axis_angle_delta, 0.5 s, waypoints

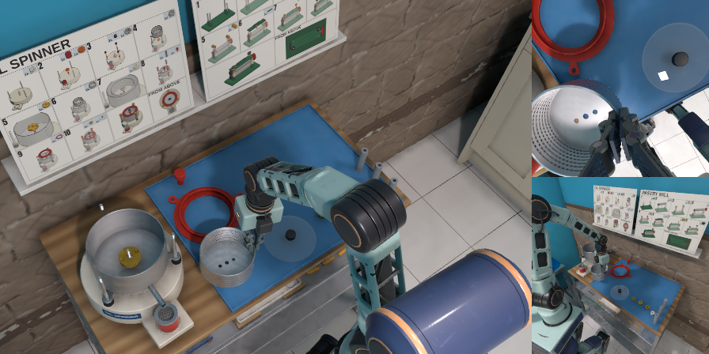R 407 -66 138, 1 4 -100, -52 -85 -4, 1. Base. Camera -3 526 1445, 32 -48 -82, -78 -62 6

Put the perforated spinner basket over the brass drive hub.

position: 1.0 0.9 12.0; rotation: 0.04 0.20 0.98 1.0; gripper: 0.0
